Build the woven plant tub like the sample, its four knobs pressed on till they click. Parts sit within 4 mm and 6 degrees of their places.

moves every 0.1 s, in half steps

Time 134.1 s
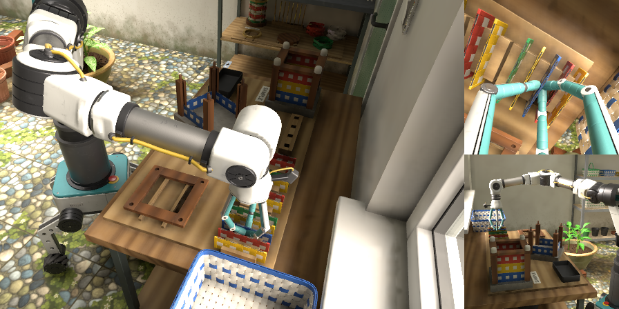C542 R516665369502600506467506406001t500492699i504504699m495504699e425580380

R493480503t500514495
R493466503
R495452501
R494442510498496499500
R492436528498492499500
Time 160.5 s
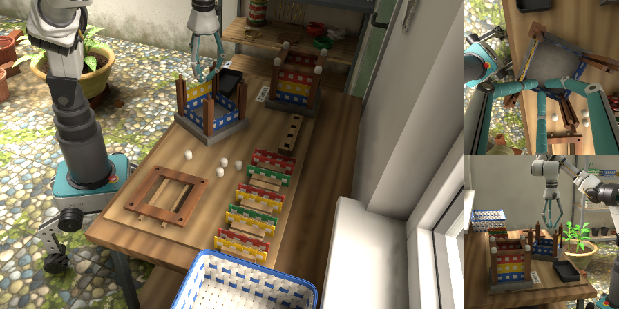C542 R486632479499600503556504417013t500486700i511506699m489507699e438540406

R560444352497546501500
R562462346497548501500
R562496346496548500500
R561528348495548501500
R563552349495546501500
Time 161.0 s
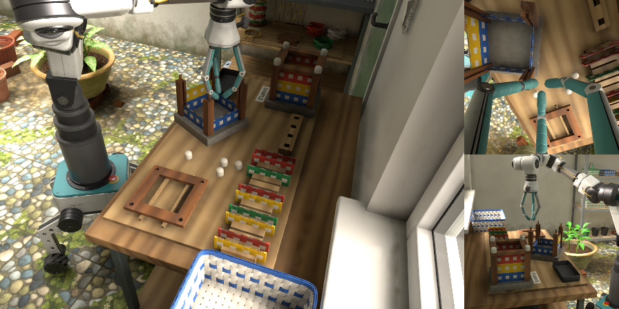C542 R499629448499600503527503404013t500486700i511506699m489507699e429549393

R562564350496546500500
R562568350496546500500
R560570349497546498500
R562570350497546498500
R560570352497546498500
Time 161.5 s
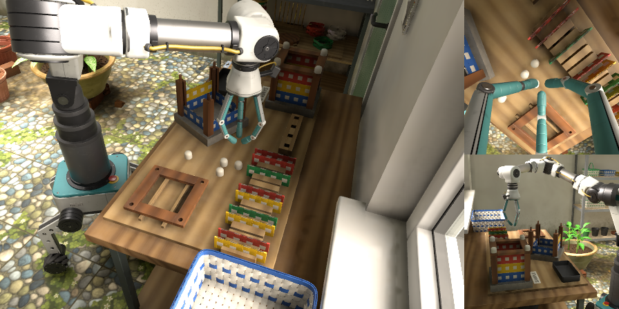C542 R512643419499600502496502400013t500486700i511506699m489507699e428560388

R558566356496544500500
R553562364497542498500
R545552382497536498500
R536544405497530498500
R523532439497520498500
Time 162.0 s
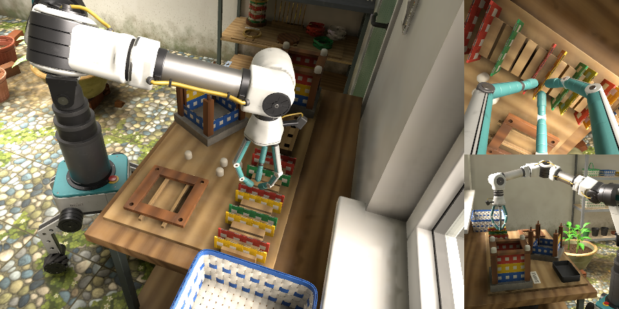C542 R522655394499600501470501405013t500486700i511506699m489507699e433565388

R511526469
hold
R497506501
hold
hold
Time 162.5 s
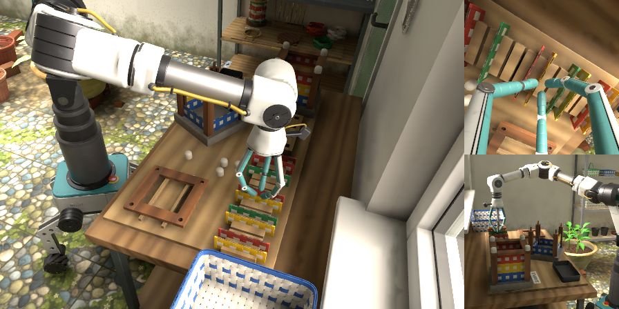C542 R524658391500600500467500405013t500486700i511506699m489507699e435566388

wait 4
R496496502
hold
hold
R495510501507500497500
R495526501512500496500
R495540501512500496500
R496540500
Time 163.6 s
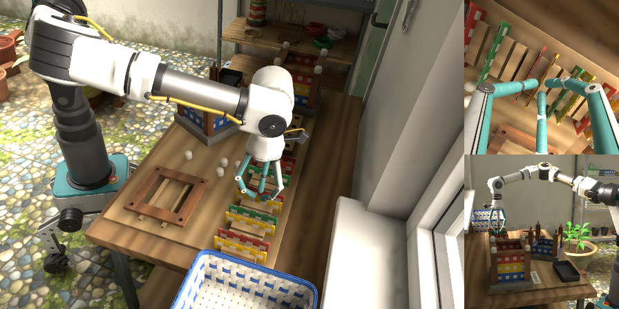C542 R523661392502600504467505406013t500486700i511506699m489507699e433570386

R496530502
hold
hold
hold
hold
Rt500505500i496498500m504498500
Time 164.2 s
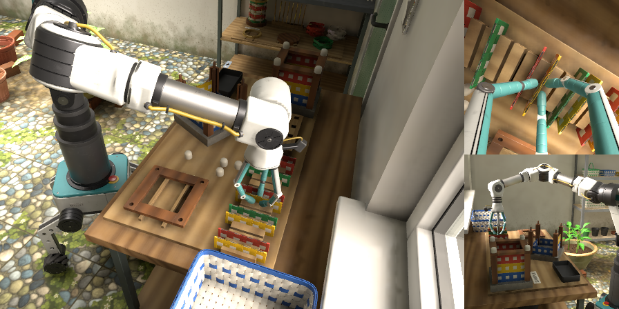C542 R523665392502600506468506406013t500486700i511506699m489507699e434571386

hold
Rt500505500i496498500m504498500
Rt500501500i496497500m504497500
R497496501i500499500m504497500
Rm505497500
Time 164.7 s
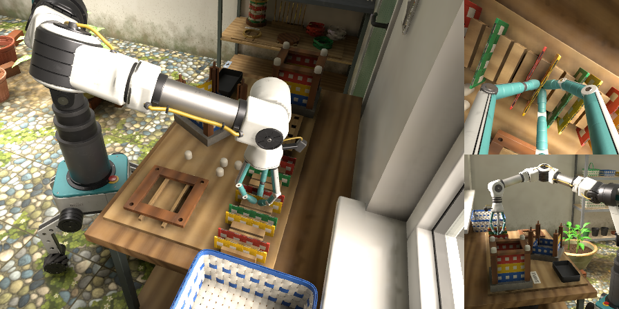C542 R523665392502600506468506406005t500490700i507505700m493504700e434571386

Rt500504499i497498499m503498499
Rt500509497i489494496m509494496
Rt500514494i484490493m514490492
Rt500515494i483489492m517489491
R496490502
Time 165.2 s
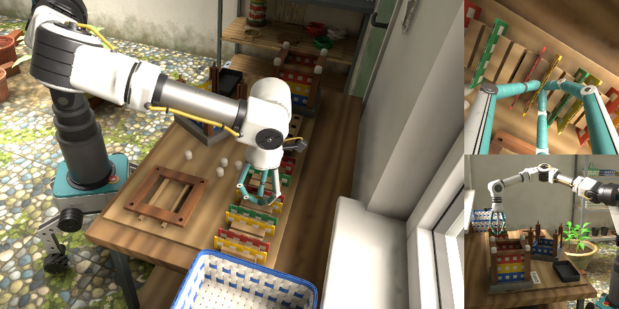C542 R523665392502600506468506406000t500492699i505504699m496504699e434571386

R496478502m515489492
R496464502m515490492
R496452502
R494444510500502500500e497492501
R491438527500504500500
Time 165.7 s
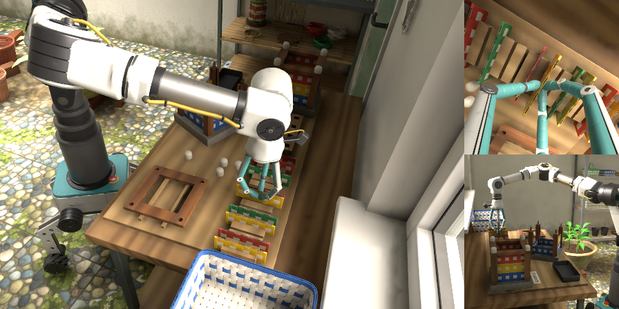C542 R523659392502600506467506406000t500492699i505504699m496504699e433570386

R485436556500508500500
R479436590499512502500
R474438622499518502500
R468438644499520502500
R465438656499524502500
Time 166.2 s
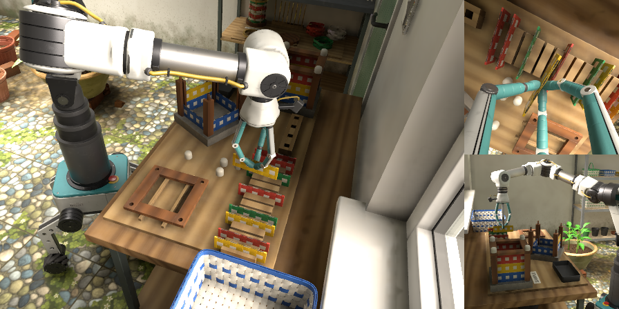C542 R520648409502600505459505409000t500492699i505504699m496504699e431563388

R464436662499524502500
R461436666500524500500
R461436666502524501500
R461436666502524501500
R463436664502524501500
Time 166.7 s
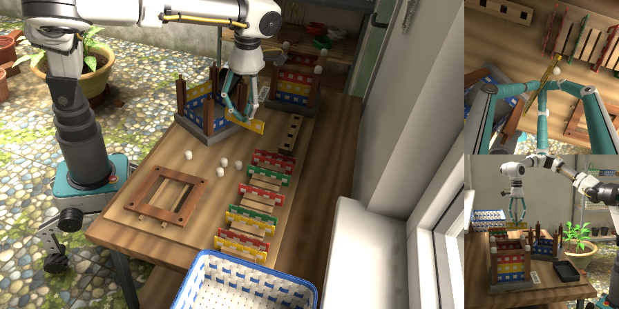C542 R513636441503600504445504417000t500492699i505504699m496504699e433548396

R464438665499524502500e530432571
R463438664499524502500
R464440662499524502500e535448574
R466444654502522501500e540470561
R468452639502520501500e548496545
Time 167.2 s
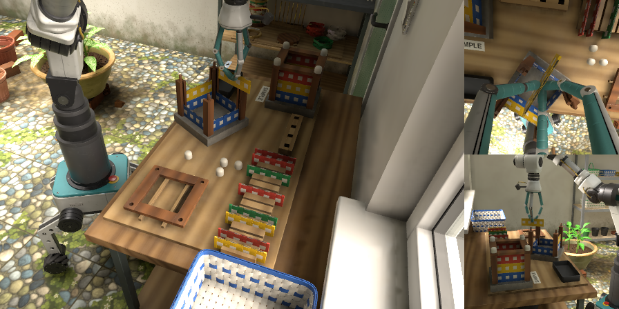C542 R506624473502600502432503427000t500492699i505504699m496504699e439535412

R473466619502518501500e548508536
R478482587502514501500e539510528
R487500553e526508515
R492508525e514508504
R495508509
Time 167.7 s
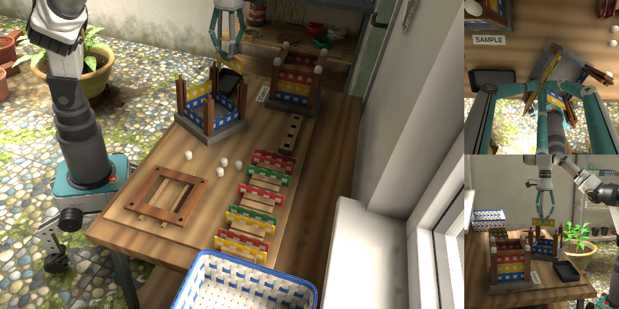C542 R502621489502600502426503433000t500492699i505504699m496504699e445535418

hold
hold
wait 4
R498498499
hold
hold
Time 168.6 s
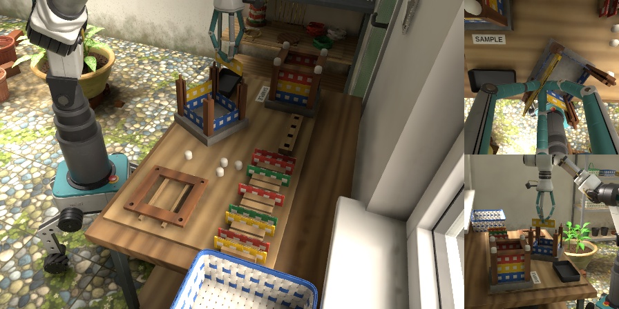C542 R502622489502600503426503433000t500492699i505504699m496504699e446535418

R499500502498500499500
R498502503
R498506503
R496508502
R496510502
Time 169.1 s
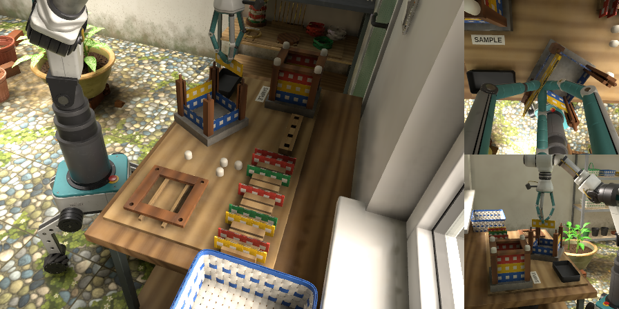C542 R503623489502600502426503433000t500492699i505504699m496504699e446535418

R496512502
R496512502
R497512501
R497510501
R499510502
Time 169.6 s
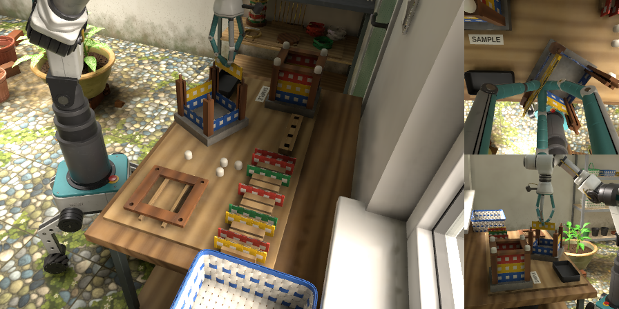C542 R502626489502600502426503433000t500492699i505504699m496504699e447536418

R498512503
R498512503
R496512502
R497510501
R497510501
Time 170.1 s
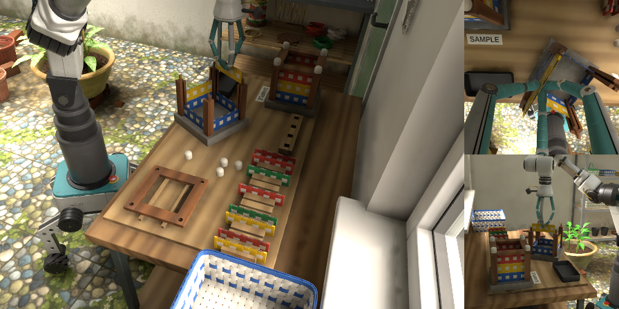C542 R502628489502600502426503433000t500492699i505504699m496504699e447536418

R497510501
R499510502
hold
hold
R496498502
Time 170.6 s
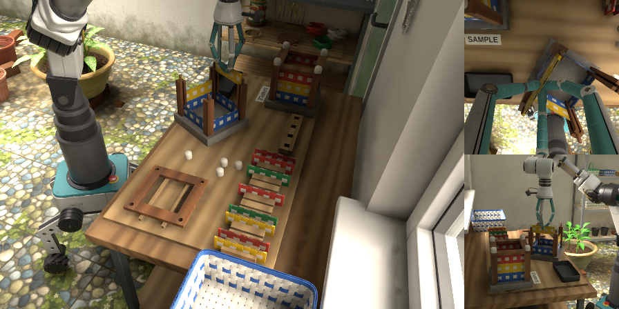C542 R503630489502600502426503433000t500492699i505504699m496504699e448537418

hold
hold
R497526501
R499556502e522526494
R497584501e535548488
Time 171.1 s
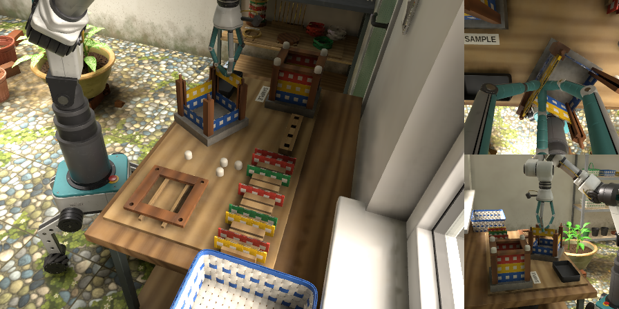C542 R502635489502600502426503433000t500492699i505504699m496504699e449538418

R499594502e540558487
R497580501e534550490
R496558502e523534493
R496532502
hold
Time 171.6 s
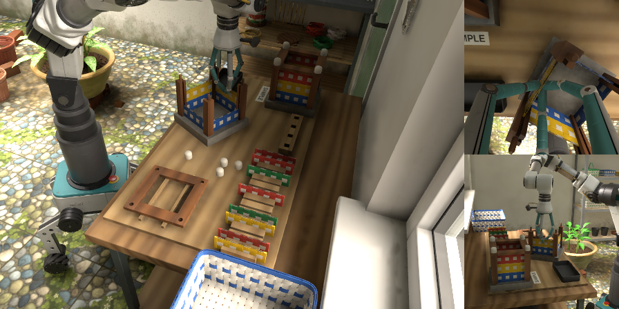C542 R502648489502600502426503433000t500492699i505504699m496504699e455545417

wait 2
Rt500511496i488492494m512492494
Rt500504499i496497499m504497499
Rt500499500i501500500m499500500
Rt500499500i501501500m499501500
Rt500498500i502501500m498501500
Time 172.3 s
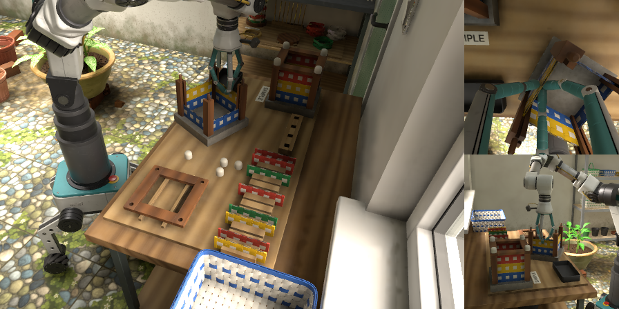C542 R502649489502600502426503433004t500490699i506505699m494505699e455546417

Rt500498500i502501500
Rt500497500i503501500m497501500
Ri503501500m497501500
Rt500499500i503501500m496501500
hold
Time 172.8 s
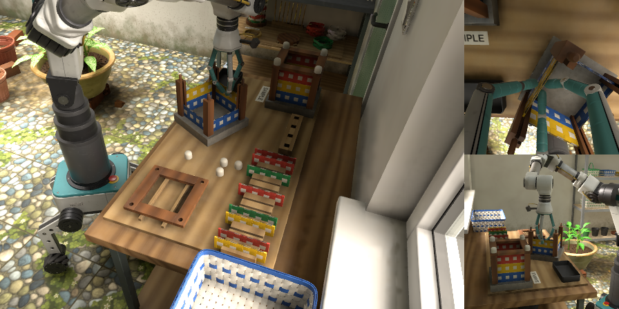C542 R502649489502600502426503433012t500487699i510507699m490506700e455546417

R499494502
R499484502i501500500
R497468501
R498444496
R498422487498498499500
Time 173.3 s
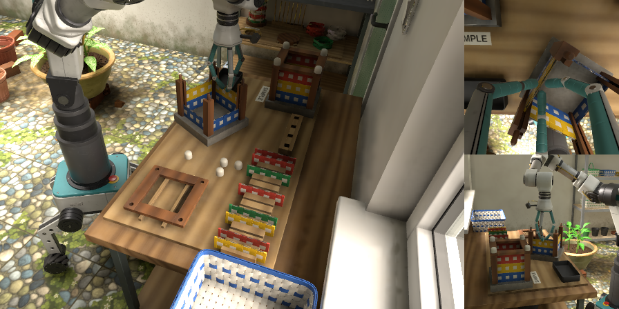C542 R502644489502600502426503433013t500487699i511507699m489507700e454545417

R503410455498494499500
R509410419498490499500
R515434378500484500500e442536414
R517464351499482502500e441556404
R518500334499480502500e444574403
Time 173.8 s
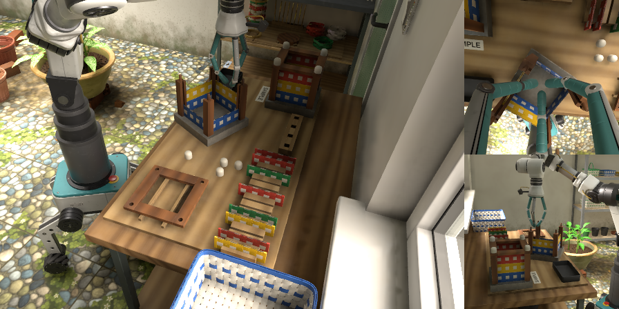C542 R505631470502600502432503427013t500487699i511507699m489506700e444546405

R518524326497478501500e445584409
R519538325497478501500e445588416
R519544325497478501500e449590425
R519548325497478501500e452588436
R519548325496478500500e457584447
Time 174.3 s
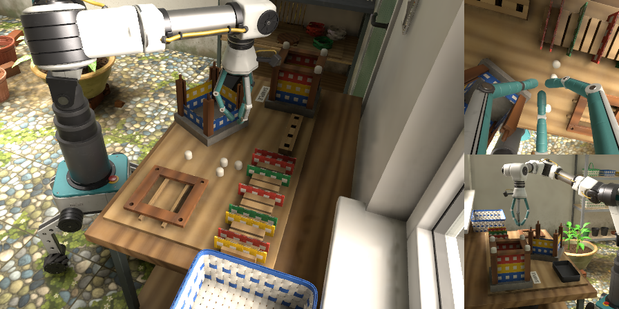C542 R510638438502600502442503418013t500487699i511507699m489506700e433563388

R517548324496476500500
R520548323496476500500
R518548322497476501500
R519548325497478501500
R516546330497478501500
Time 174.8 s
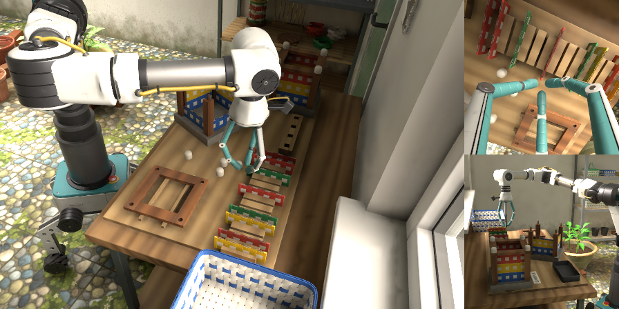C542 R515649399501600502457502410013t500487699i511507699m489506700e426577381

R515544339496480500500
R512536358496482500500
R510530385496486500500
R506524427496490500500
R501520463
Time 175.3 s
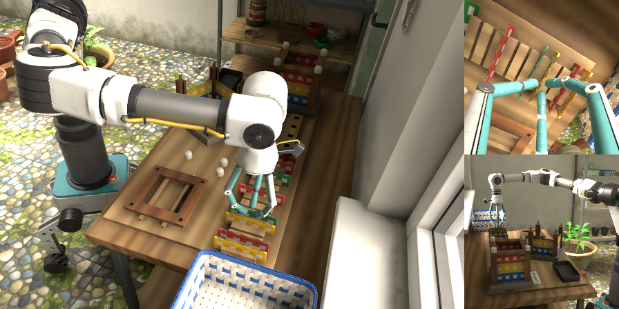C542 R518656375500600501467501406013t500487699i511507699m489506700e427579381

R498514487
hold
R496500502500500500500
R496498502
hold
hold
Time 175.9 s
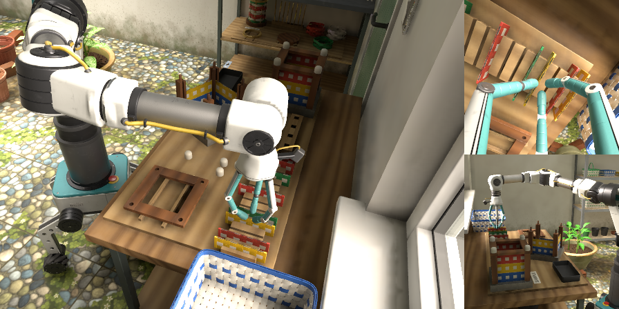C542 R518658374500600500468500405013t500487699i511507699m489506700e427580381

R496512502507500497500
R493528503512500496500
R493542503
R495542501
R496528502503500499500
